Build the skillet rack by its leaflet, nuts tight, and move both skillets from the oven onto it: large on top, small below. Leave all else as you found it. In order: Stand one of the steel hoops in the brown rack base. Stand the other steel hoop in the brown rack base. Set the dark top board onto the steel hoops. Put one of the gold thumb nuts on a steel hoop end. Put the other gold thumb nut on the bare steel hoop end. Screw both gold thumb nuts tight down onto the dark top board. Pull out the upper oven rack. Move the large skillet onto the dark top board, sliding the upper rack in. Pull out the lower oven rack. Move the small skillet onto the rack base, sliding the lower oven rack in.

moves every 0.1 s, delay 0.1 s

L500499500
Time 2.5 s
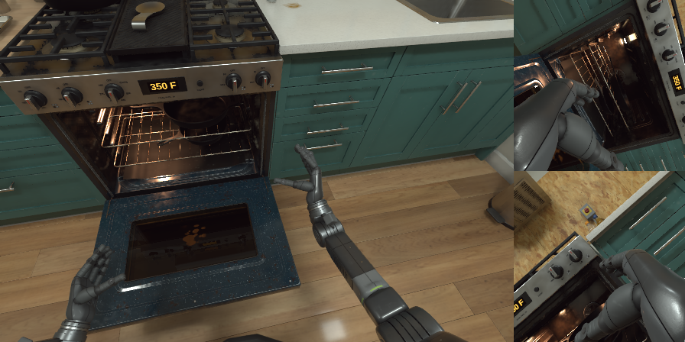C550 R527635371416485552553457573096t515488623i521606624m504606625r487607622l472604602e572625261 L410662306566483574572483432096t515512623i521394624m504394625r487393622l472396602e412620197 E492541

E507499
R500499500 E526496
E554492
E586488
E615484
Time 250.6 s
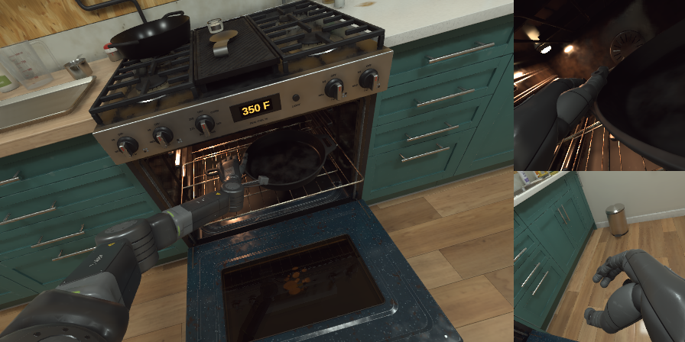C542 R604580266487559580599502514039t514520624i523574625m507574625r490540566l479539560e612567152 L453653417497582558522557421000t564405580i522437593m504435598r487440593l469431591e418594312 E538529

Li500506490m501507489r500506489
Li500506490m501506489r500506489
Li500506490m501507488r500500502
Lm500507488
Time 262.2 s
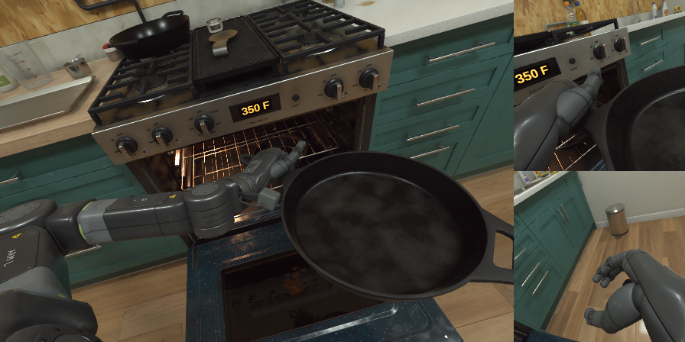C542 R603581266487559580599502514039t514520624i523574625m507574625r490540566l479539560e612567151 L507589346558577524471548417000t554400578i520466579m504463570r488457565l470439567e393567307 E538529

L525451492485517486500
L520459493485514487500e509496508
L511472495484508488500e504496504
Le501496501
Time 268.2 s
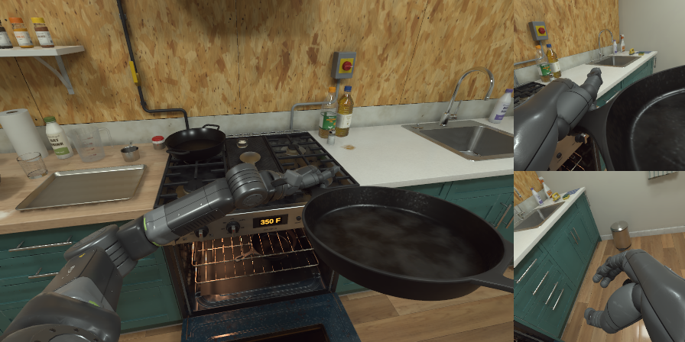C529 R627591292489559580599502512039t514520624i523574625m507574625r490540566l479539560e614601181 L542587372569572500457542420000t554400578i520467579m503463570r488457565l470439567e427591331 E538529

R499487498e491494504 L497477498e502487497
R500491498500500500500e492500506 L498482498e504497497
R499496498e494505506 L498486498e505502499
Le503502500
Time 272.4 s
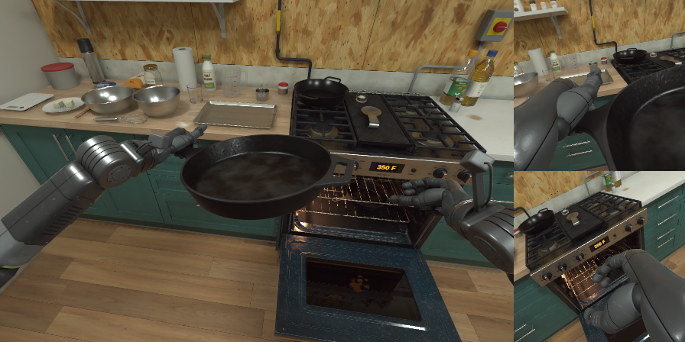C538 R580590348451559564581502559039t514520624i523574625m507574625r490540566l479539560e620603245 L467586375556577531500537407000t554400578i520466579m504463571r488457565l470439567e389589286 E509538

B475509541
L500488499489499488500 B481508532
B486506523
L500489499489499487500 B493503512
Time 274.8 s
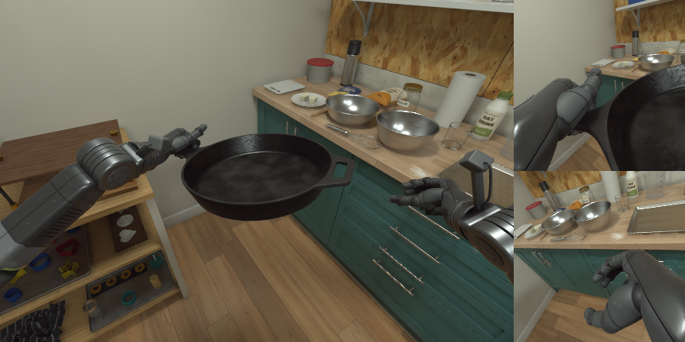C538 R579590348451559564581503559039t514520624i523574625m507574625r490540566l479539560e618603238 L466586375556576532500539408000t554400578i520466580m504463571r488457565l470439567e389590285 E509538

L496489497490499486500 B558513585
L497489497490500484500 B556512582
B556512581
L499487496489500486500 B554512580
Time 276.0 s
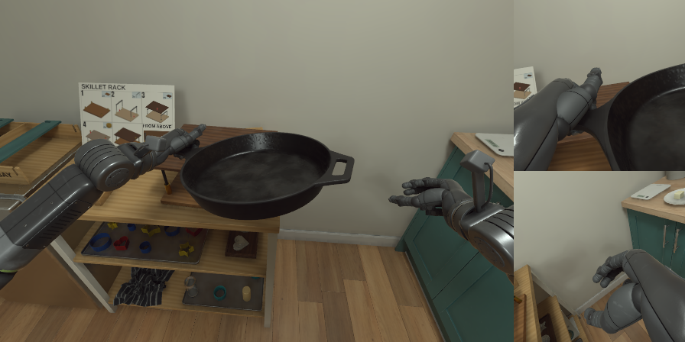C538 R579590347451560564581502559039t514520624i523574625m507574625r490540566l479539560e619603241 L466586375558575532500539408000t554400578i520466580m504463571r488457565l470439567e388590283 E509538

L500489497489499487500 B522504533
L500488497489499487500 B517503526
B513502519
B508501511
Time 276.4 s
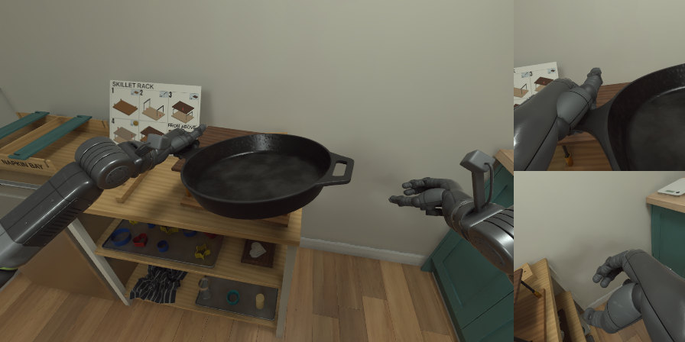C538 R579590347451560564581502559039t514520624i523574625m507574625r490540566l479539560e619603243 L466586375556577531500537407000t554400578i520465580m504463571r488457565l470439567e388589284 E509538

L500488497490500486500
hold
L500487497492499484500
L500488498494499481500
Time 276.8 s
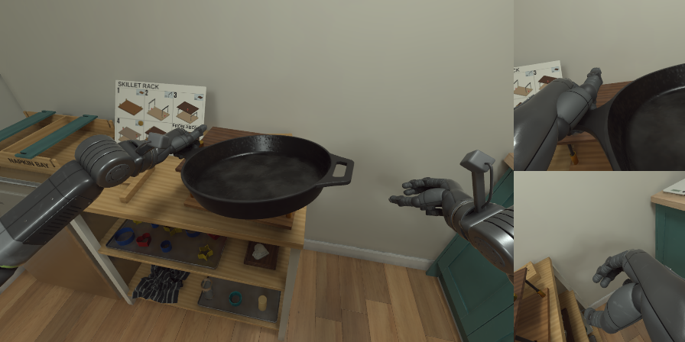C538 R579590348451559564581502559039t514520624i523574625m507574625r490540566l479539560e619603245 L466586375556576532500538408000t554400578i520466580m504463571r488457565l470439567e388589285 E509538

L499489499493499480500
L499490499492499482500
L499488499492499483500
hold
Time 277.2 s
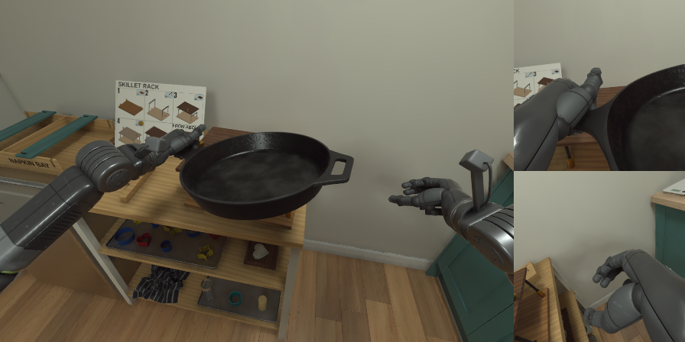C538 R579590348451559564581502559039t514520624i523574625m507574625r490540566l479539560e619603245 L466586375559573533502540408000t554400578i520466580m504463571r488457565l470439567e388591283 E509538

hold
L499487496491500484500
L498491496490500487500
B504498503
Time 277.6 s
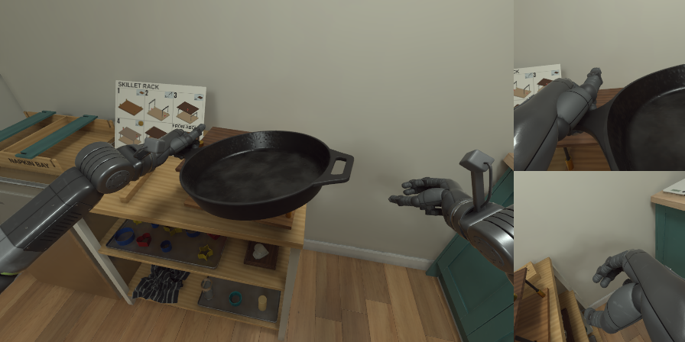C538 R579590348451559564581502559039t514520624i523574625m507574625r490540566l479539560e619603245 L466586375559574533501540408000t554400578i520466579m504463571r488457565l470439567e387591283 E509538

B513492512
B526484523
B538476533
L505490504 B547471539
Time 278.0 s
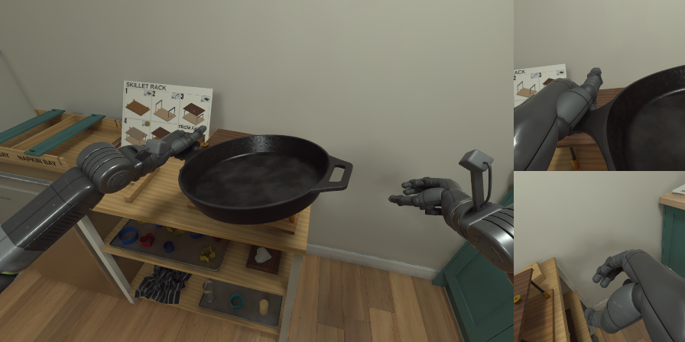C537 R580589349452559564581502559039t514520624i523574625m507574625r490540566l479539560e619603243 L467586376559573533500541409000t554400578i520467579m504464570r488457565l470439567e388591285 E509538

B551469543
L500489501488498487500 B550470543
B546473540
B539477534
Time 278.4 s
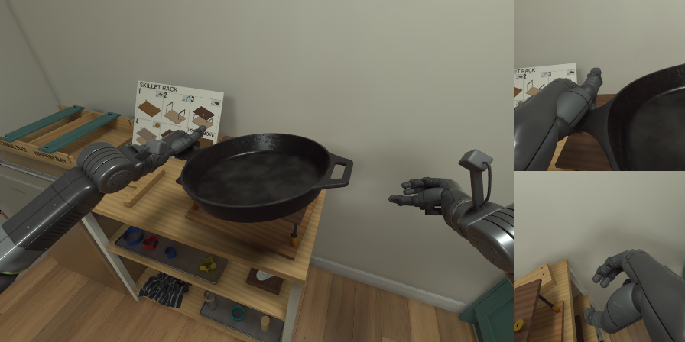C538 R579591348451559564581503559039t514520624i523574625m507574625r490540566l479539560e617603244 L466587375558575533501540408000t554400578i520465580m504463571r488457565l470439567e386591282 E509538

L494486493489500486500 B528483525
B515491514
hold
hold
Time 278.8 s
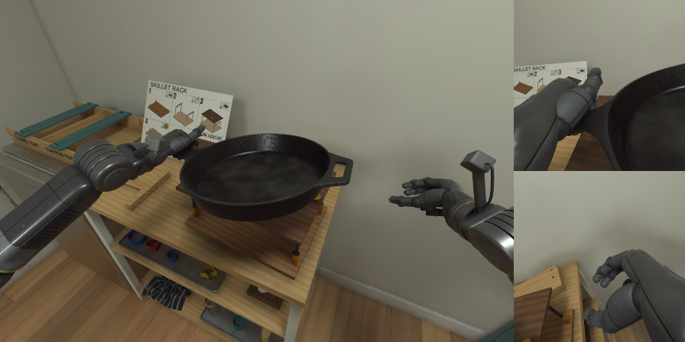C538 R579590347451559564581503559039t514520624i523574625m507574625r490540566l479539560e618602243 L465587374557576532500538408000t554400578i520465580m504463571r488457565l470439567e386590282 E509538

L497488496490500485500
hold
L502491502491500484500
hold
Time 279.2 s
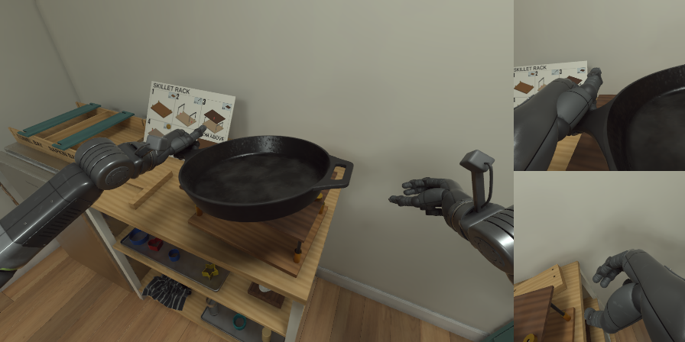C538 R579590348451560564581502559039t514520624i523574625m507574625r490540566l479539560e619603245 L466587375558576531499538408000t554400578i520466580m504463571r488457565l470439567e388590284 E509538

hold
hold
L499487495491499484500
hold
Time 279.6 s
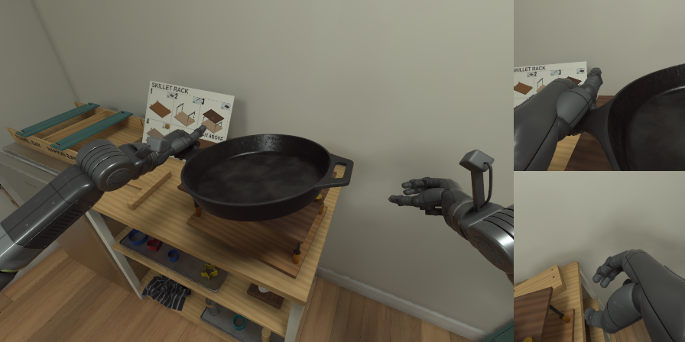C538 R579590348451559564581502559039t514520624i523574625m507574625r490540566l479539560e619603244 L466587375558575532500539408000t554400578i520466580m504463571r488457565l470439567e387590284 E509538

L497491496490499488500
L490490493491495490500
L482488488493490490500
L476485484495487489500
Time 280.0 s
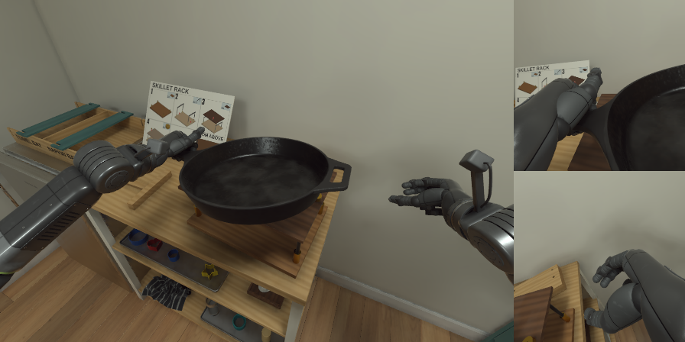C538 R579590348451560564581503559039t514520624i523574625m507574625r490540566l479539560e619603245 L462587373552577536504540409000t554400578i520466580m504463571r488457565l470439567e385590281 E509538

L475483483496486489500
L475484483496486490500e493505484
L476485484496486490500e493505484
L476486486496486490500e492502485
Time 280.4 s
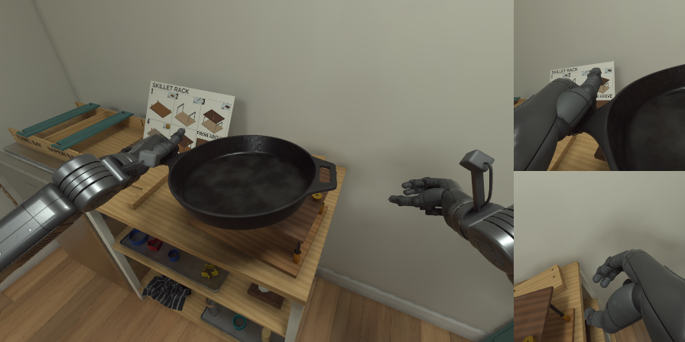C538 R579590348451559564581502559039t514520624i523574625m507574625r490540566l479539560e619603245 L451585367537578551519548414000t554400578i520466580m504463571r488457565l470439567e382591275 E509538

L478486488496487489500e492499487
L486490498496489488500e500507496
L497495509496492487500e509514507
L508500521496495485500e518519515
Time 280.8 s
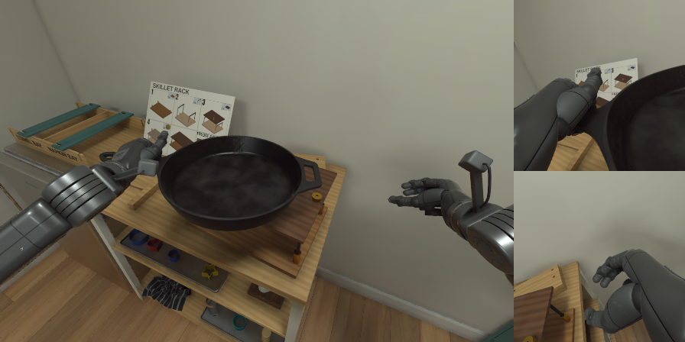C538 R579590348451559564581502559039t514520624i523574625m507574625r490540566l479539560e619603245 L446586369526578557526551418000t554400578i520467579m504464570r488457565l470439567e383593274 E509538

L515501528e523521519
L519501530e525520520
L520501529e525518519
L518501525e523516515
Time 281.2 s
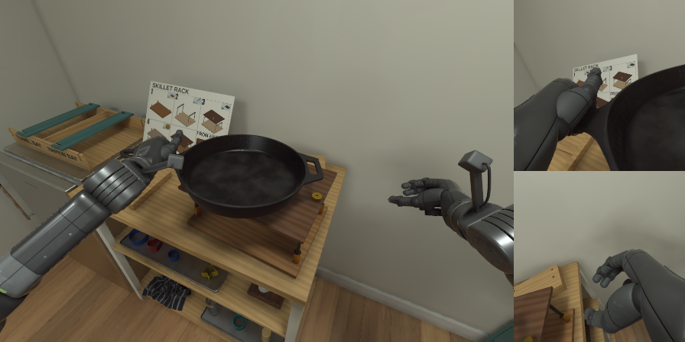C538 R579590348451560564581503559039t514520624i523574625m507574625r490540566l479539560e619603244 L453593381524579556526551418000t554400578i520466580m504464571r488457565l470439567e393599282 E509538

L516500522e519513511
L513500518e517511508
L512501516e515510505
L510502514e513510502
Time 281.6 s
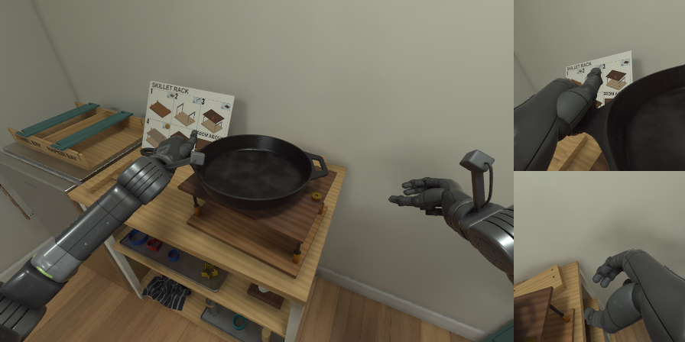C538 R579590348451559564581502559039t514520624i523574625m507574625r490540566l479539560e619603244 L457598389524579556526551418000t554400578i520466579m504464571r488457565l470439567e401603288 E509538

L509503512e511509501
L505502507e506508498
L503500502e502508495
L500498498497499482500e499507493
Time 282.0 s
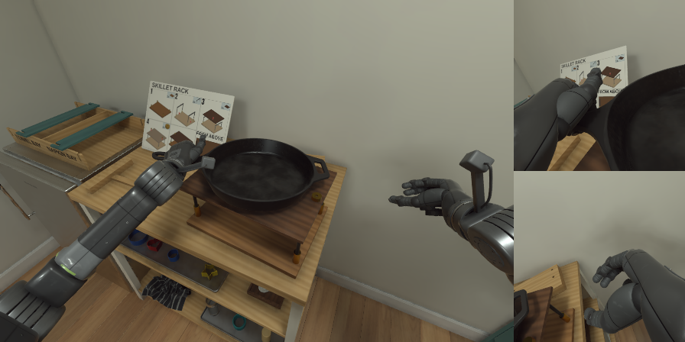C538 R579590348451559564581503559039t514520624i523574625m507574625r490540566l479539560e619603244 L460605394524578557527551418000t554400578i520466579m504463571r488457565l470439567e405605288 E509538

L499498496496500484500e498505493
L498498497496500487500e498503494
L498497498496500490500e497501496
L498498498496500492500e496499498
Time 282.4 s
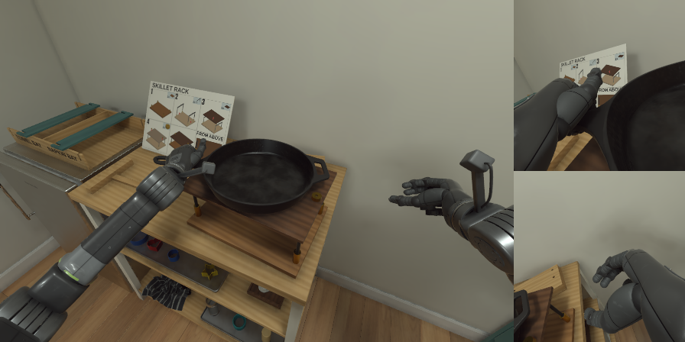C538 R579590348451559564581502559039t514520624i523574625m507574625r490540566l479539560e619603245 L459607394523578558526552419000t554400578i520465577m504463570r488457564l470439567e406607287 E509538

L498498498495500494500e496498499
L498498497495500495500e496497500
L498497497495500496500e496498500
L498496497e496498500
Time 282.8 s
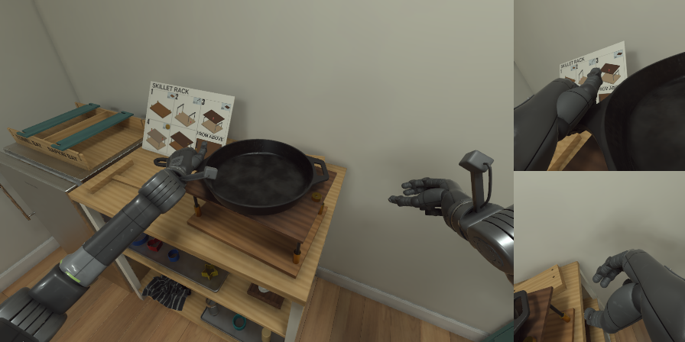C538 R579590348451559564581502559039t514520624i523574625m507574625r490540566l479539560e619603245 L459609394520579557523553419000t554400578i521464574m504462568r488456564l469439566e406607287 E509538

L499495498e497498501
L499496499497499494500e497497501
L499496499498499495500e497497501
L500494498499499496500r500500497l500502499e497497501
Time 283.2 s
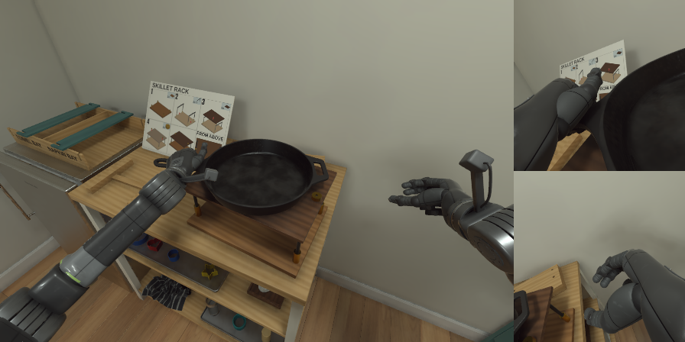C538 R579590348451559564581502559039t514520624i523574625m507574625r490540566l479539560e619603245 L459610394518579559522555419000t554400578i521464573m505462567r488456563l469440566e406607287 E509538

L500493497498499496500e498498501
Le498498501
Lm500494493r500500497e499498502
Le498497502
Le498497502
L501498499503500503500t501500500i501494494m501497499r500500502l500502501e498497502
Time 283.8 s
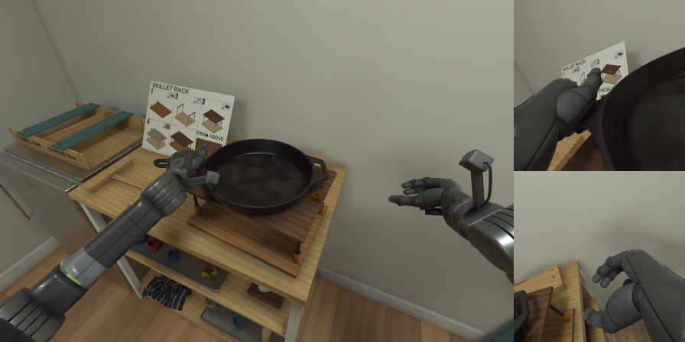C538 R579590348451559564581502559039t514520624i523574625m507574625r490540566l479539560e619603245 L459610394517578560522556420000t554400578i521464572m504462566r488457562l469440566e406607287 E509538

Lt505502501i501487513m501490519r501495521l501501511
L501498498499500499500t507503502i501470528m500470539r500480537l501494522
L500496498t508503502i501463531m500457542r499466539l500492522
Lt506503501i501464519m500462527l498491514
